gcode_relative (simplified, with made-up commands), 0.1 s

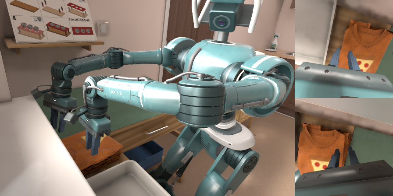R 611 -125 119, 19 13 -97, 66 -75 3, 27. L 516 33 116, 12 0 -99, 30 -95 4, 26. Base. Camera 585 549 516, -40 -83 -39, -91 41 7

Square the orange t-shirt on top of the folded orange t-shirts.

T1 G91 G1 X4.2 Y1.9 Z-4.7 A1.1 B-0.8 C-3.9 S27.0
T2 G91 G1 X4.7 Y0.2 Z-2.7 A0.2 B0.0 C0.0 S25.8
